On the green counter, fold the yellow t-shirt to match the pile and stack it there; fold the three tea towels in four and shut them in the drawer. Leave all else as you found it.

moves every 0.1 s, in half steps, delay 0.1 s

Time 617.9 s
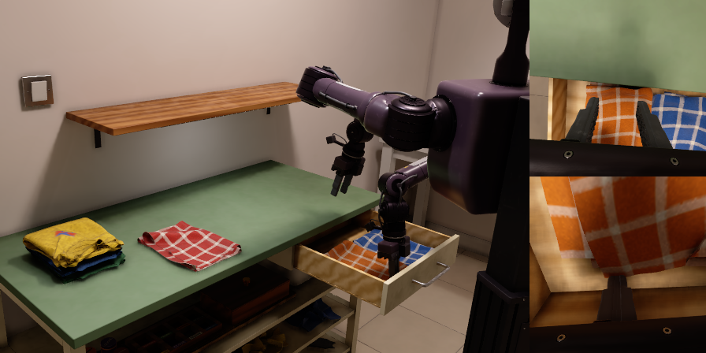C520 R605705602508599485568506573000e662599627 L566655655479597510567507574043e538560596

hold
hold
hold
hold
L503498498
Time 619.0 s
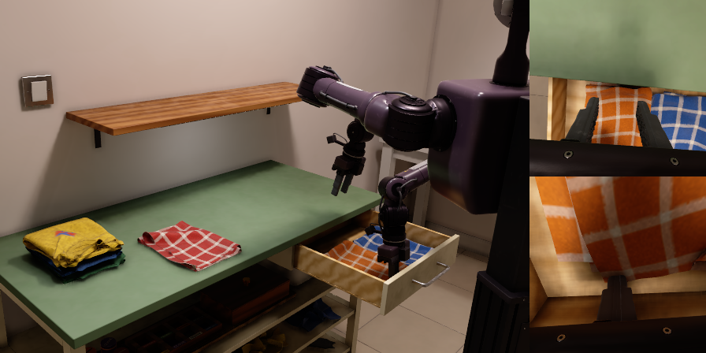C520 R605707602508599485568506573000e662601626 L567655655479597510567507574043e538560596

R502510496
R501506497
R501504497
hold
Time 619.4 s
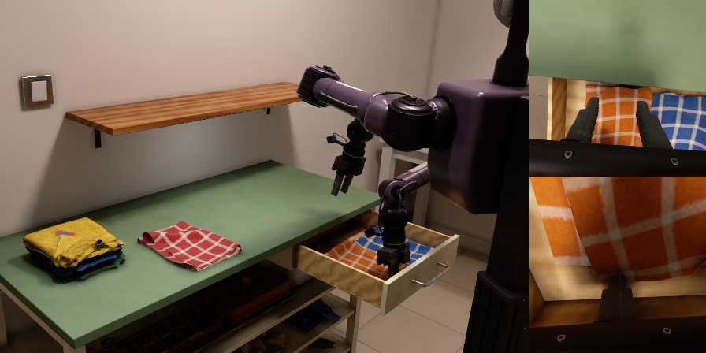C520 R605709602508599485568505573000e661602625 L567655655479597510567507574043e538560596

R499504496 L502500499
R495504492500500500500
R491504489
R488504486
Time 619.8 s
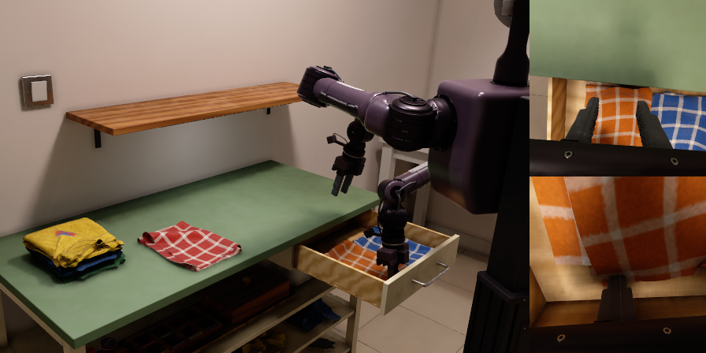C520 R605709601508599486568505573000e661602625 L567655655479597510567507574043e538560596

R490504488
R492504491
R496504493
hold
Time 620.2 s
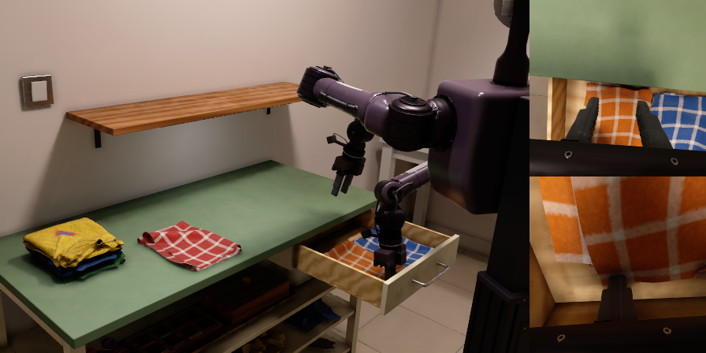C520 R602709599508599486568505573000e658602623 L567655655479597510567507574043e538560596

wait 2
R502496496
R502490496500500500514
R499488496505500497500
R498490494507500493523
